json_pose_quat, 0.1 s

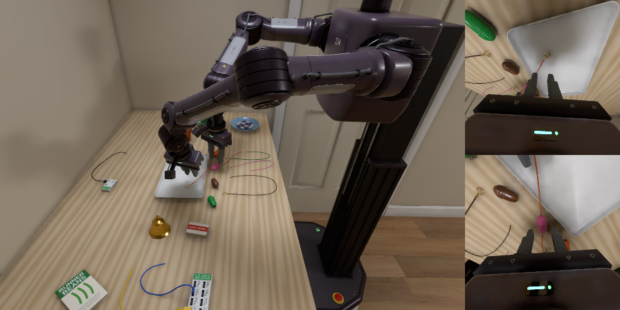R 476 -13 848, 0 0 -100, 79 -61 0, 36. L 553 86 854, -12 -41 -91, 96 -28 0, 20. Base. Camera 400 776 1404, 2 -83 -56, -100 -4 3
{"right": {"position": [0.476, -0.013, 0.848], "rotation": [0.001, -0.898, -0.440, -0.002], "gripper": 0.036}, "left": {"position": [0.553, 0.086, 0.854], "rotation": [0.130, 0.781, 0.586, -0.173], "gripper": 0.020}, "base": [0.000, 0.000, 0.000]}

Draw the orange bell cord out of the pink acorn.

{"right": {"position": [0.476, -0.012, 0.842]}, "left": {"position": [0.554, 0.088, 0.848], "rotation": [0.128, 0.789, 0.575, -0.176]}}
